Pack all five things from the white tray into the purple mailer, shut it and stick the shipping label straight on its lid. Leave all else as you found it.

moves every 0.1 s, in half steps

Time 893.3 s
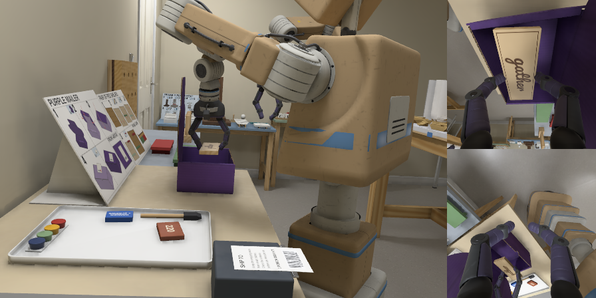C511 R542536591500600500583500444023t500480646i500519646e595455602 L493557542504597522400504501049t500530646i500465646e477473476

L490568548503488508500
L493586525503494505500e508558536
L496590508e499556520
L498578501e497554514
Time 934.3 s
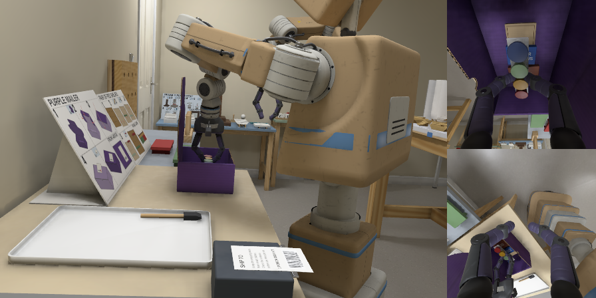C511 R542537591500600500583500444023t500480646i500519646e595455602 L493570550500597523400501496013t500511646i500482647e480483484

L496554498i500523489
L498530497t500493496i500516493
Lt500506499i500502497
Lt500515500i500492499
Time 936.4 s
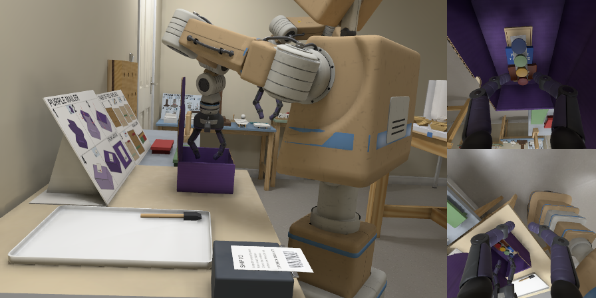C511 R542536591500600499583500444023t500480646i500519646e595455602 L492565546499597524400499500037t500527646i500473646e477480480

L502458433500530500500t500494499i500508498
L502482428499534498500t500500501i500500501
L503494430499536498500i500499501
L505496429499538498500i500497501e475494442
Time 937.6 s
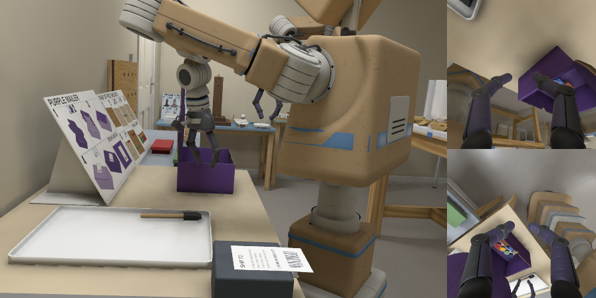C511 R542536591500600500583500444023t500480646i500519646e595455602 L492561501517597518431499572033t500525646i500475647e463476439

L493518430497536499500
L492518432498536501500e500510454
L491520434500536500500e502510453
L490520432500536500500
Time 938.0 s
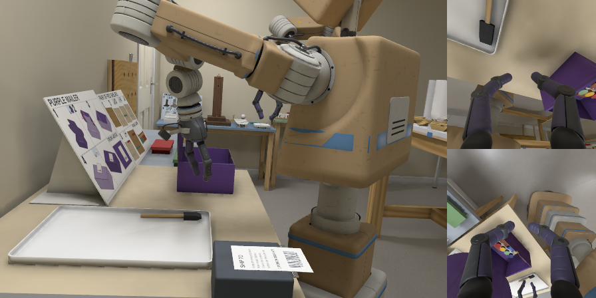C511 R542536591500600500583500444023t500480646i500519646e595456602 L490566486521597512453499588033t500525646i500475647e463479427

L491520431498536501500
L491520431498536501500
L491520434498536501500
L491520438498534501500
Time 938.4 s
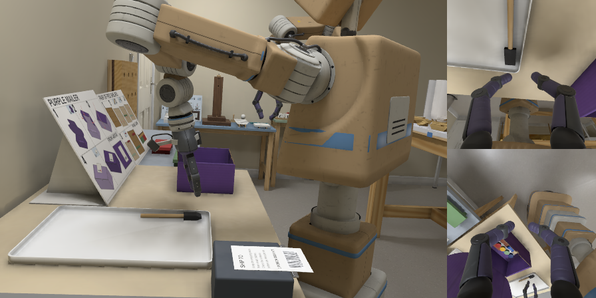C511 R542536591500600500583500444023t500480646i500519646e595456602 L487571470524597505479499598033t500525646i500475647e464483416

L496510462498520501500
L500502486500508500500
hold
hold
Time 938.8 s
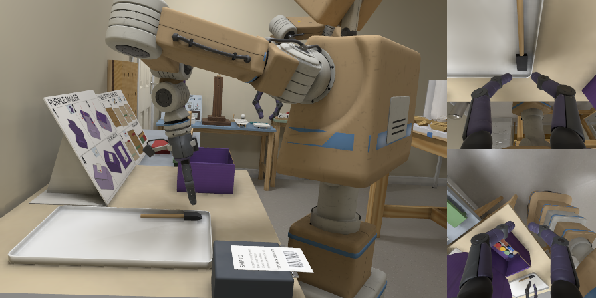C511 R542536590500600500583500444023t500480646i500519646e595456602 L486573465524597503489499599033t500525646i500475647e465485413

hold
hold
L504496502
hold
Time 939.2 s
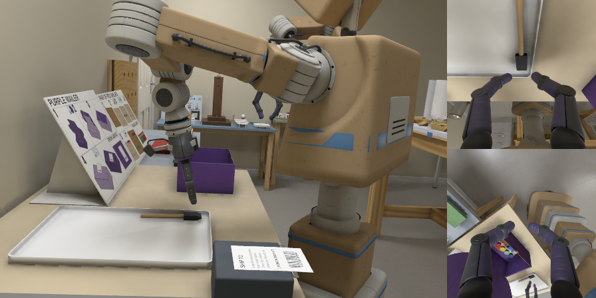C511 R542536590500600500583500444023t500480646i500519646e595456602 L486573465524597503489500599033t500525646i500475647e465485413

hold
hold
L502516482487500499500
L503536466477500499500
L505538472482500498500
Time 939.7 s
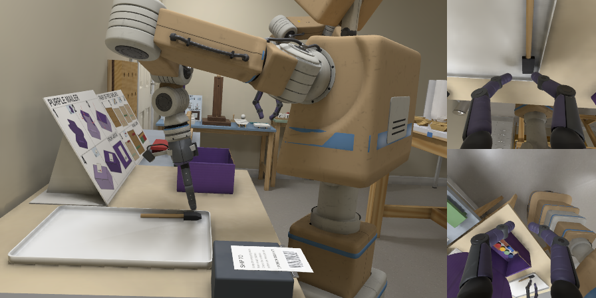C511 R542536590500600500583500444023t500480646i500519646e595456602 L487576463525597497489506599033t500525646i500475647e463486417

L504526488492500498500
L503512493
hold
L503504486
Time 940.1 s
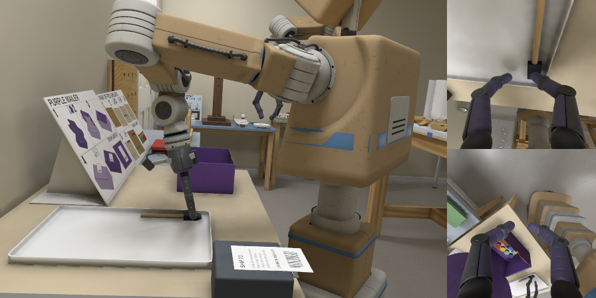C511 R542536591500600500583500444023t500480646i500519646e595455602 L487580460526596492489512599033t500525646i500475647e462488419

L504504478498500501500
L505504472
L507504471e504498485
L505504479
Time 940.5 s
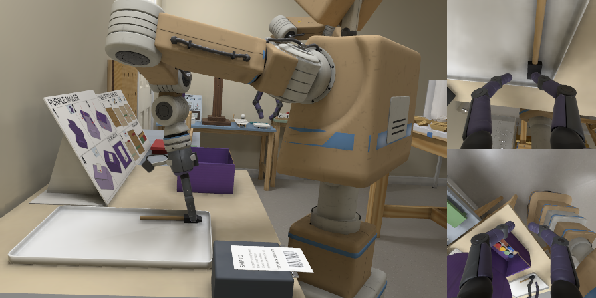C511 R542537591500600500583500444023t500480646i500519646e595456602 L487580456525596492489511599033t500525646i500475647e464488414

L503500491t500502501i500498500
L501488502500500500500t500503501
L499474513506500501500
L499468527513500501500t500501500
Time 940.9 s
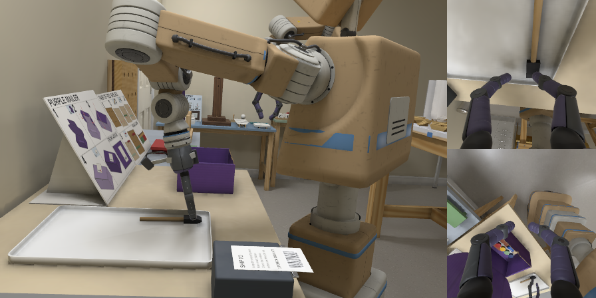C511 R542536591500600500583500444023t500480646i500519646e595456601 L487579456525597493489510599037t500527646i500474647e465487412

L499472537518500502500
L501484526513500501500t500499500
hold
hold
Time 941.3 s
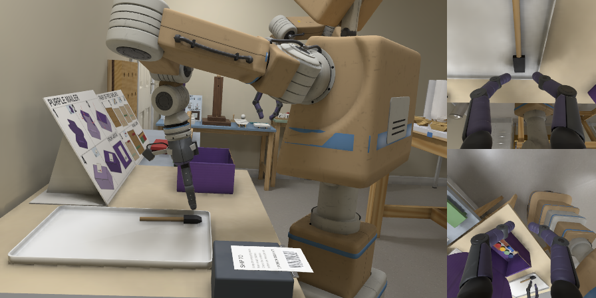C511 R542536590500600500583500444023t500480646i500519646e595456601 L487575462524597502489500599037t500527646i500474647e465486411

hold
L501520502i500501500
L499542503501502502500
L498544501
